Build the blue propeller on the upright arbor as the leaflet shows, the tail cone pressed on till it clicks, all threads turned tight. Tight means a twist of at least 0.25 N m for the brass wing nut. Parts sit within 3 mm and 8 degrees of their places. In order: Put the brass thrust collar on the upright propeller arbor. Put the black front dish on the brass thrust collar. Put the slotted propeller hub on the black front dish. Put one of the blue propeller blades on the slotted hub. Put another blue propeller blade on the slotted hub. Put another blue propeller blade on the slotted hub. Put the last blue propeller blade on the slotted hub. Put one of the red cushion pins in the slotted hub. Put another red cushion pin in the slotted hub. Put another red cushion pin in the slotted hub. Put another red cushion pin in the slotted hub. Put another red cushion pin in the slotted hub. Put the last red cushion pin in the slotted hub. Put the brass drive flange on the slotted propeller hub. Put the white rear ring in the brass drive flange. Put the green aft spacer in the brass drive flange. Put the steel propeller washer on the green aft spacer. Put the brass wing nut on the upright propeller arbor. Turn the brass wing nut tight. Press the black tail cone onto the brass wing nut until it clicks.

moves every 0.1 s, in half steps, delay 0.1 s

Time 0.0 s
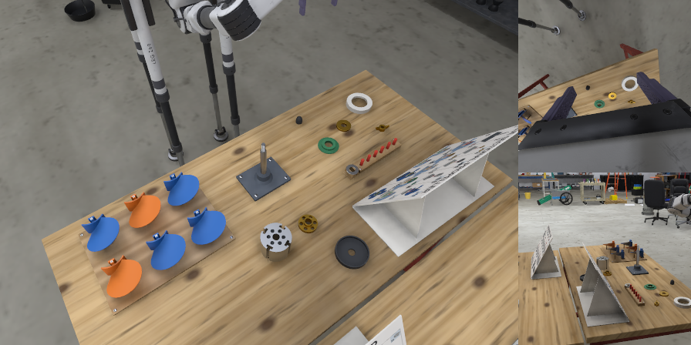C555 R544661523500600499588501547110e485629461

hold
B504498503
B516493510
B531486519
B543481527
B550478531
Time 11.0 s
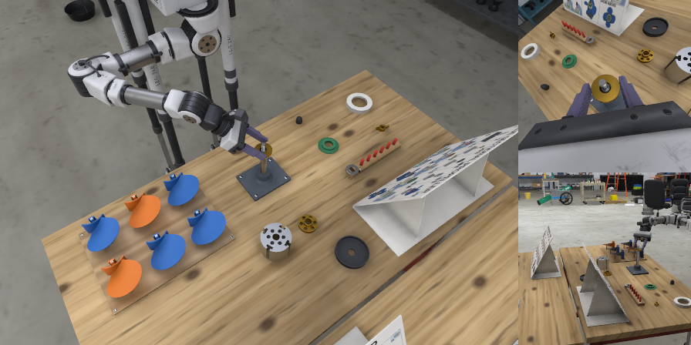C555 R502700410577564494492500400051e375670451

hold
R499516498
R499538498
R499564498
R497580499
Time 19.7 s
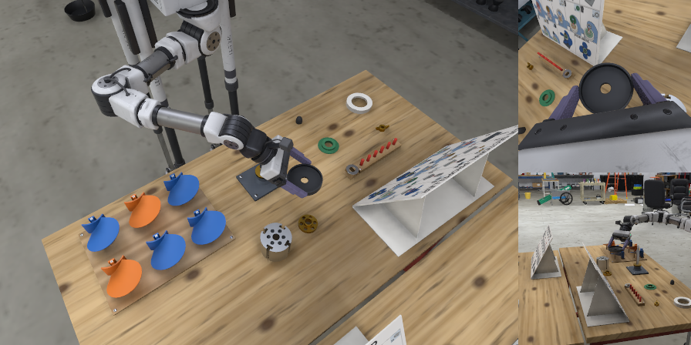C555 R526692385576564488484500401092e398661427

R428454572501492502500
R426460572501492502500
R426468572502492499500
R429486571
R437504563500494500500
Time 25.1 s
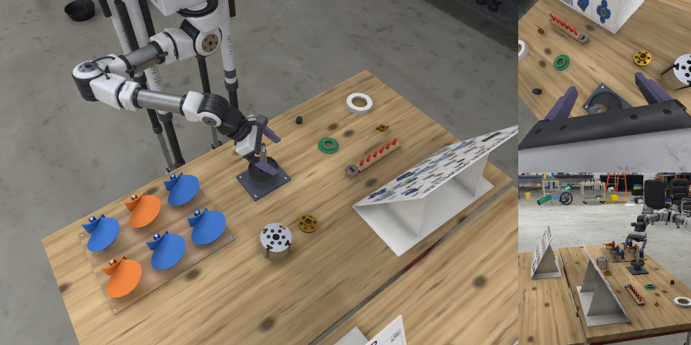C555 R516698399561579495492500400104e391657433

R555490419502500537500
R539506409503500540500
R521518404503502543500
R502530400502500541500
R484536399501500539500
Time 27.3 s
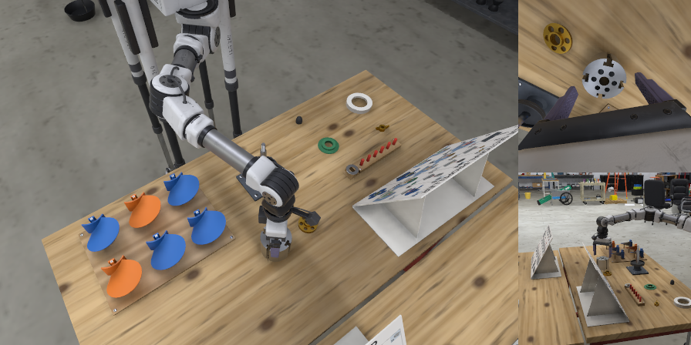C555 R510717351500600500492500400104e443651411

R496528502
R499532498
R500532500
R500526500
R500514500
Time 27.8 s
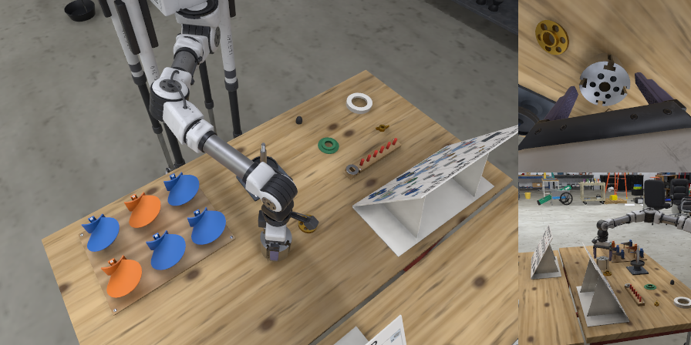C555 R509724351500600500492500400104e442655411

hold
hold
R500500500499500498460
R500500500499500498460
R500500500500500500460
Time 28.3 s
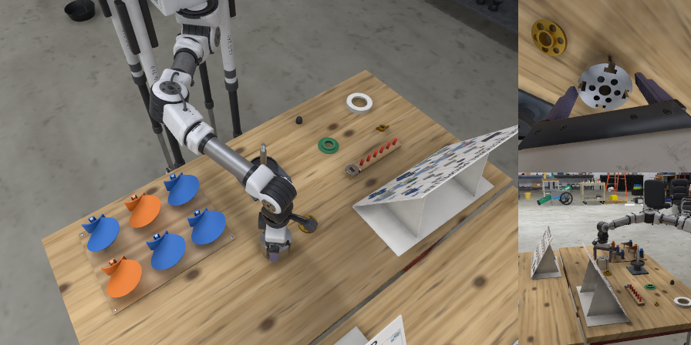C555 R509725351500600500492500400104e442655411

hold
R500500500500500500460
R498500501500500500460
R498500501500500500490
R500500500500500500490
R500500500500500500490
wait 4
R499484503500498500500
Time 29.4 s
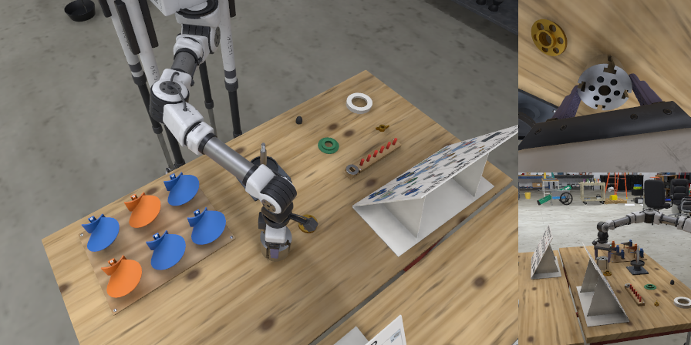C555 R509725351500600500492500400085e442655411

R497464508500494500500
R497430526500486500500
R494402545499476498500
R491396562499466498500
R488402570500460500500
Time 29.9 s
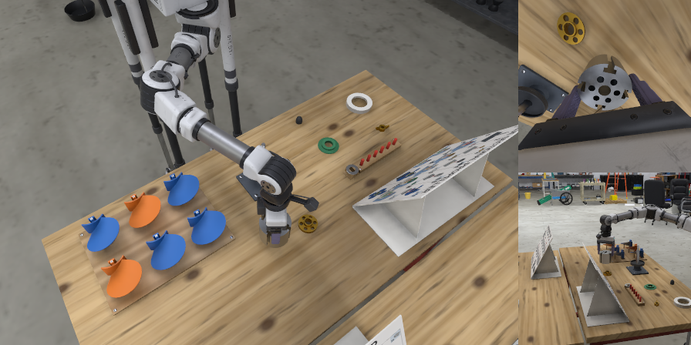C555 R508709360501600500509500400085e435645414

R488408574501458502500
R488408578500456500500e456462523
R487410581500454500500e454480519
R486414584500452500500e459478521
R487420586500452500500e464470526
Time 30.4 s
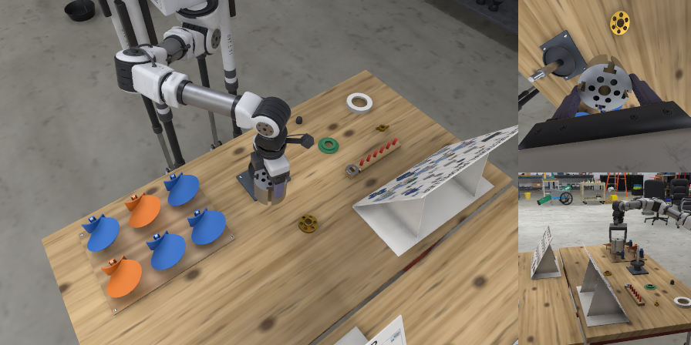C555 R505687380500600500548500412085e423636420

R487422590500450500500e466470527
R485428595500446500500e465476525
R486442597500444500500e466482522
R487472586500450500500e470494516
R490502569502460499500
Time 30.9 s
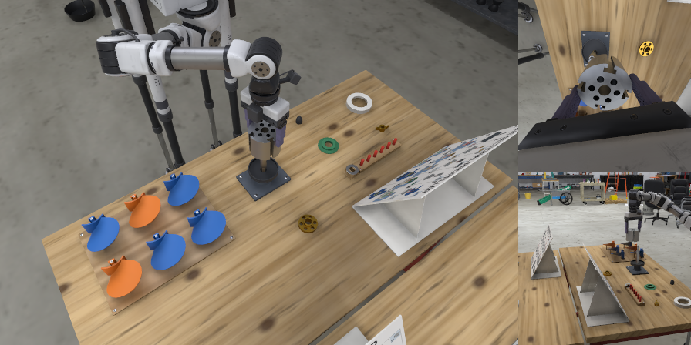C555 R501672404500600499583499444085e415631426

R494522543502476499500
R498528519500490500500
R501518506
hold
hold
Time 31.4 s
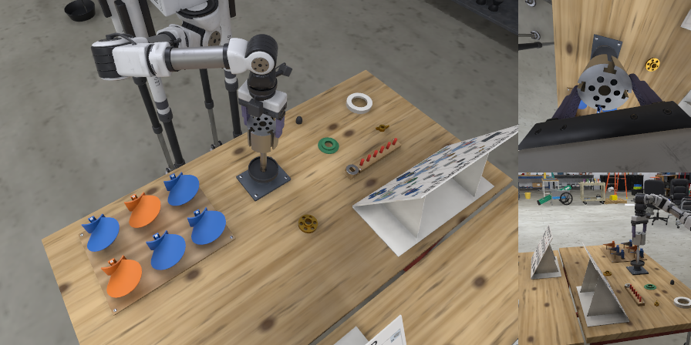C555 R500678410500600499588500453085e412634426

hold
hold
hold
R498494501
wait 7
R498500501502500499500
R499510498
R499522498
R500530500
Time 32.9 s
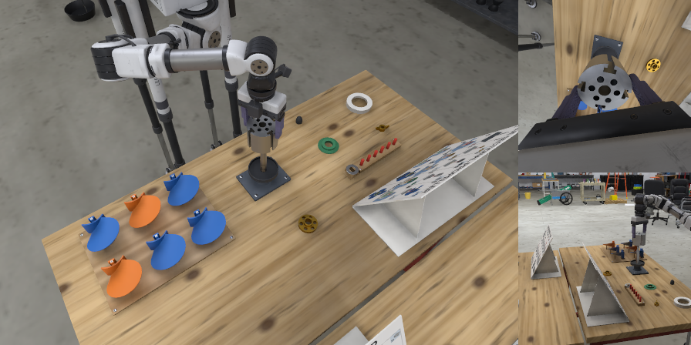C555 R500681409500600500588500453085e412636425

R499534503
R498532501
R500524500
R500516500
hold
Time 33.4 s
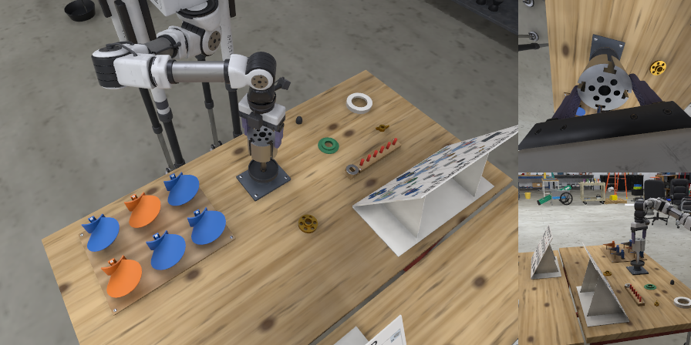C555 R500690409501600500588499453085e411640424

R498498501
hold
hold
R498506501
R498520501
R498536501
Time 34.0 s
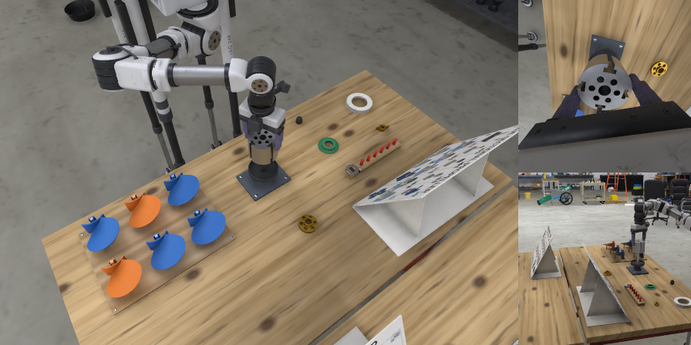C555 R500693409501600500588499453085e410641424

R498544501
R498546501
R498546501
R496546502
R496542502
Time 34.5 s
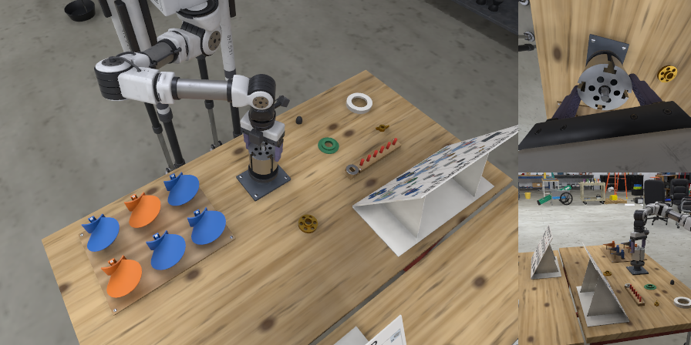C555 R500707409501600500588499453085e410647422

R496530502
R496520502
hold
R496498502
hold
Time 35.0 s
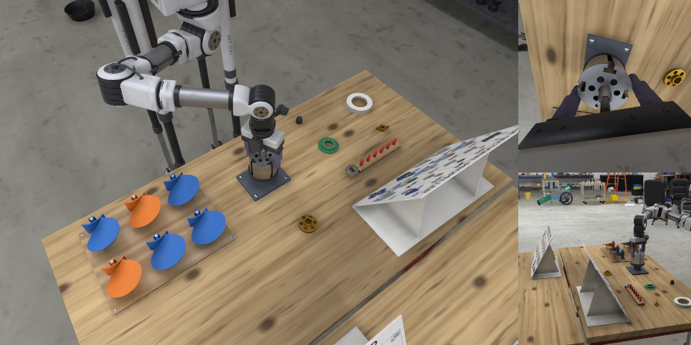C555 R500712410501600500588499453085e410650421

hold
R496502502500500500511
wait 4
R498502501
hold
hold
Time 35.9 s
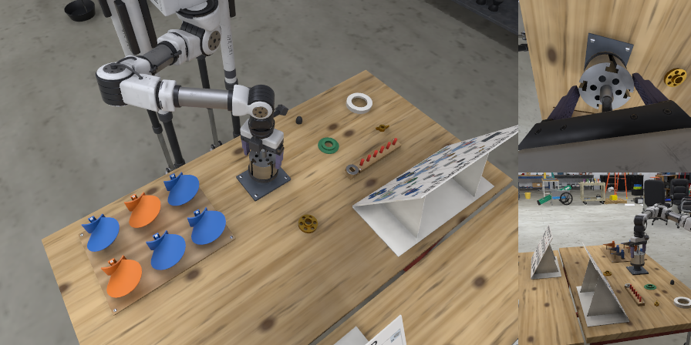C555 R500712410501600500588499453096e410650421

hold
R500484500
R500466500
R497446499
R491436495
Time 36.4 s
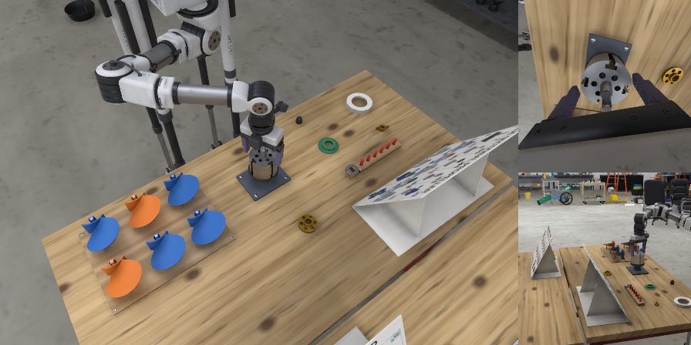C555 R500706410501600500588499453096e410647422

R465444486500504500500
R434458473500508500500
R410474465500510500500
R400486461501512502460
R395494461501512502460
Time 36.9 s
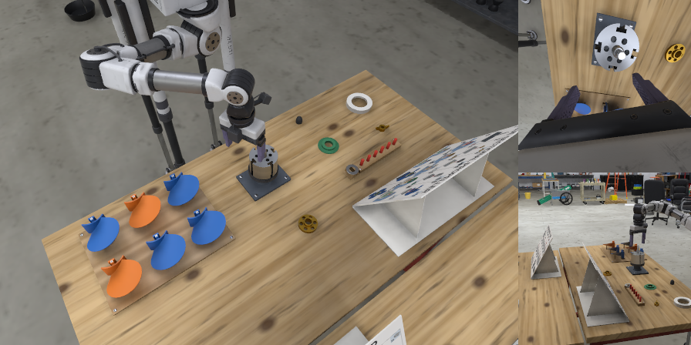C555 R479696402500600500584500446093e396644432

R396496458500512500460
R396500458500512500460
R396504458501512502460
R396506458501512502469
R395508461498510501500
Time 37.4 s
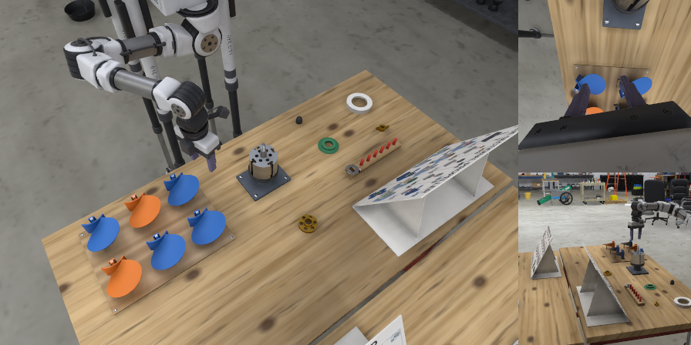C555 R455696391501600501579500438053e382648444

R395508461498510501500
R396510458498512501500
R397512460501512502500
R397514460501512502500
R397516460500512500500
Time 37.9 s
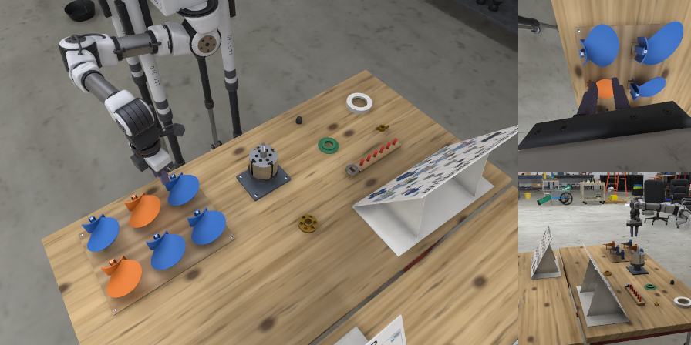C555 R427699381501600501572500430026e375652453

R397518460498512501500
R397520460499512503500
R399522459499512503500
R402526460498510501500
R402530460498510501500
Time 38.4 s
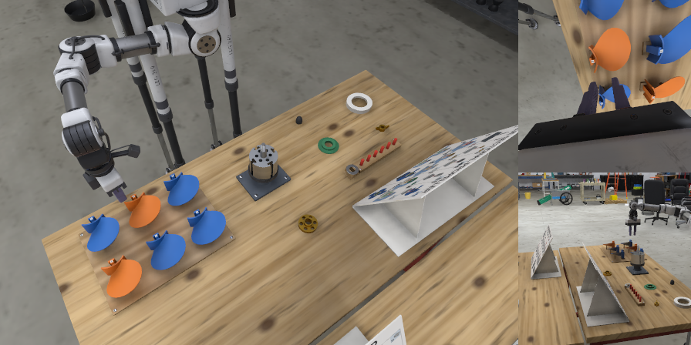C555 R397705369500600500563500423026e373656456

R407536462498510501500
R416542467501510502500
R442540476
R472532487498504501500
R490518494
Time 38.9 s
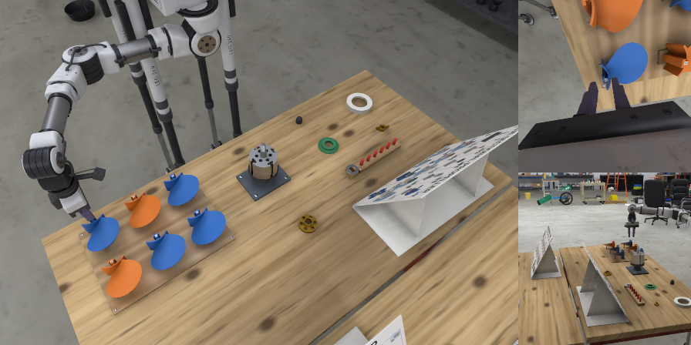C555 R382714363500600501558500419026e374661453

hold
hold
hold
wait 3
R504508500
R505518502500498500500
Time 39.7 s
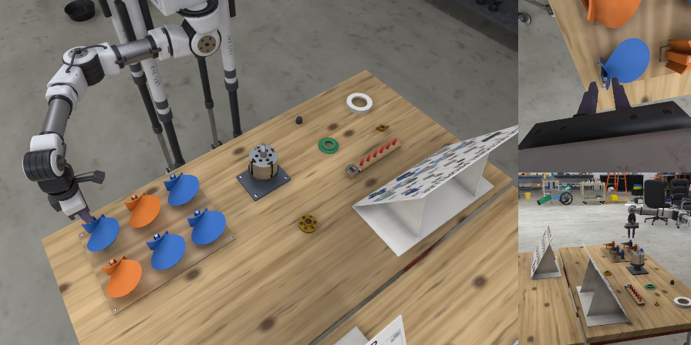C555 R382715363500600500558500419026e374662453

R504526500
R500526500
R500518500
hold
hold
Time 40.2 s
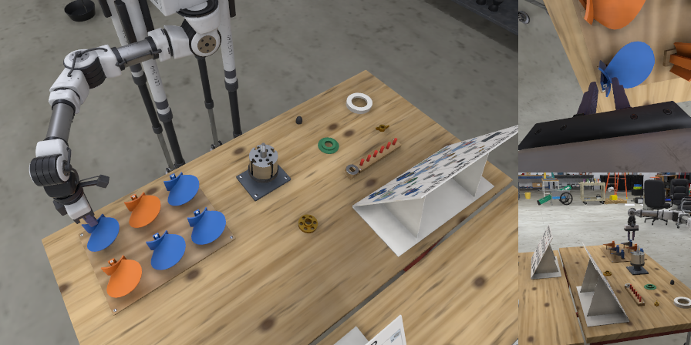C555 R382720363500600500559500419026e373664453

R500498500500500500474
hold
hold
hold
hold
hold
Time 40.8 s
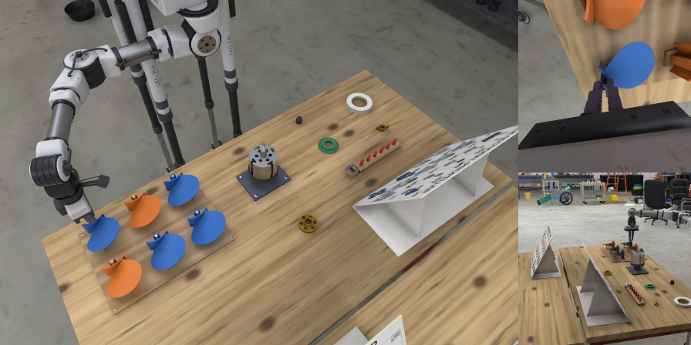C555 R382720363500600500559500419011e373664453

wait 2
R500490500
R500478500
R500466500
R503458501500502500500
R516440506500512500500
R531426514500524500500
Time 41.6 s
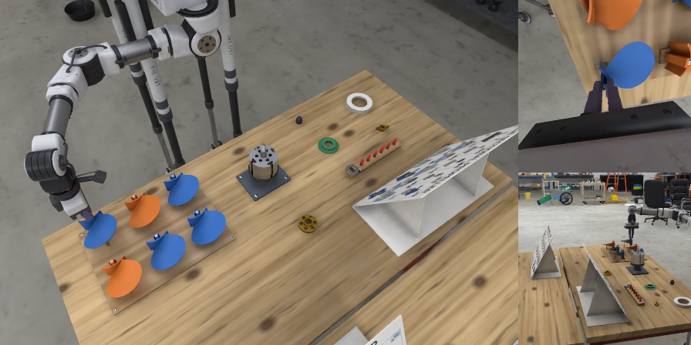C555 R383710363500600500556500417011e374659453

R552424526500540500500
R569430534502556499500
R580440540502566499500
R588450541501570497500
R591460543501572497500
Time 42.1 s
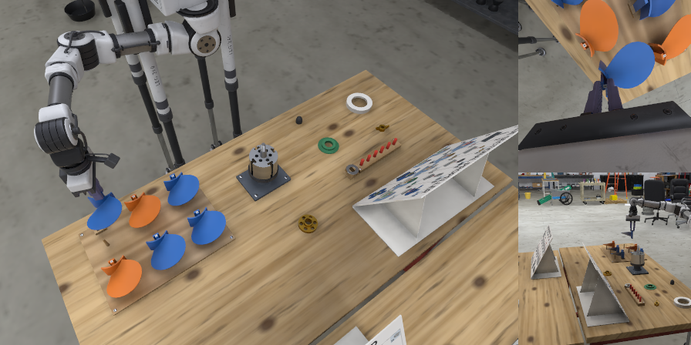C555 R402693372500600500509500400011e374648457

R594464544501574497500
R595470546502576499500
R596474545502576499500
R598476544500578500500
R599480546499578498500
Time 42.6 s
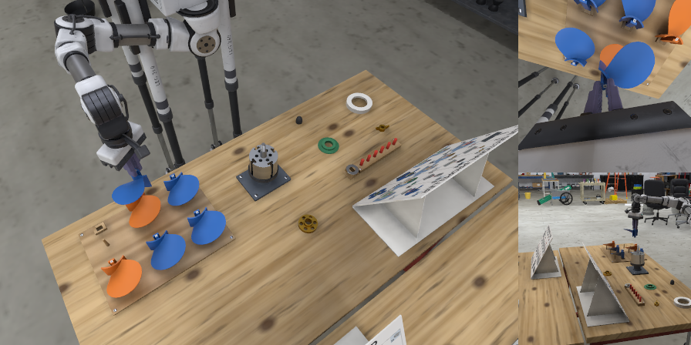C555 R427685384499600500443500418011e376637458

R597484547501578497500e516478488
R597486547501578497500e517498474
R599490546502580499500e522496467
R599492546502580499500e526500461
R599494546502580499500e531500457
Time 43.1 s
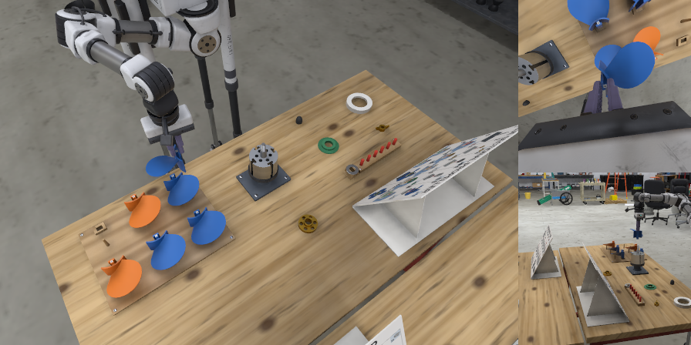C555 R450682396500600500405500470011e382634452

R599496546500580500500e536496454
R599500546500580500500e541498450
R600504548502578499500e547496449
R597508547502578499500e554502446
R595512546502578499500e558514440
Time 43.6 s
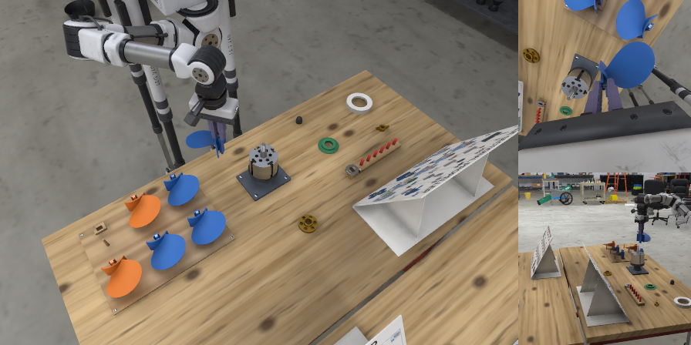C555 R479682409500600500411500547011e394633439

R586520541500570500500e556506449
R569526534500558500500e552502460
R544528523500538500500e533520467
R523524511501520497500e517524479
R509516505502510499500e505512491
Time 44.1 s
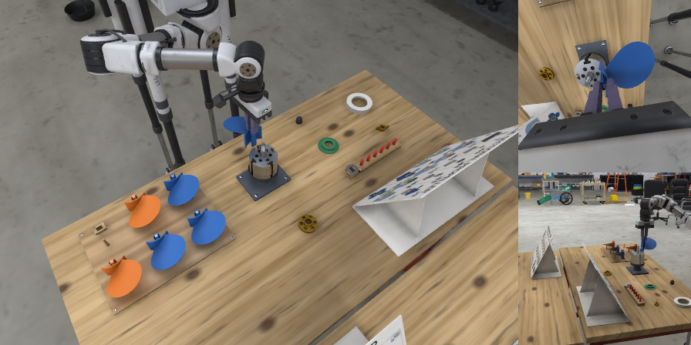C555 R494688417500600500439500579011e405637429

hold
hold
hold
hold
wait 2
R502502499501498502500
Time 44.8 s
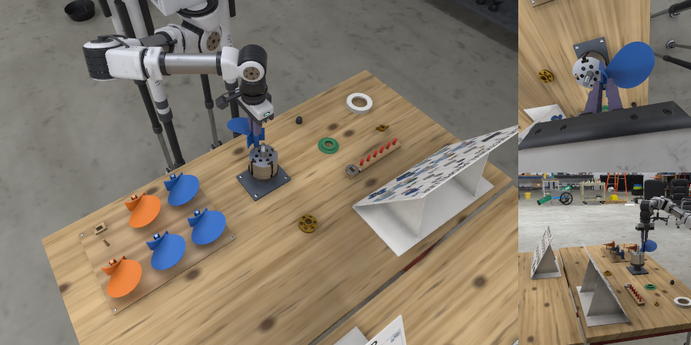C555 R494689417500600500441500581011e405637428

R503506496500498504500
R503510496
R502512499
R501508502
R500504500
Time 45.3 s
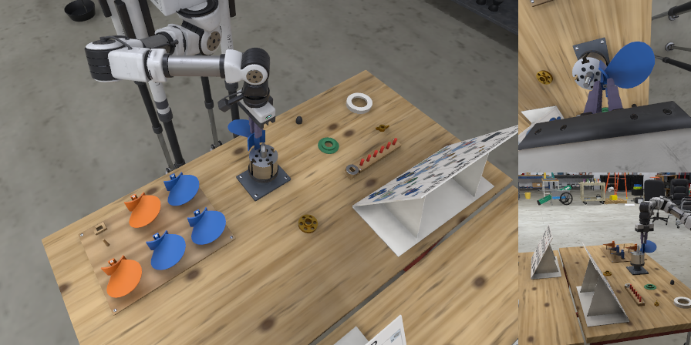C555 R495692417498600500441499581011e406637427

hold
hold
hold
R500510500
R500524500
R500536500
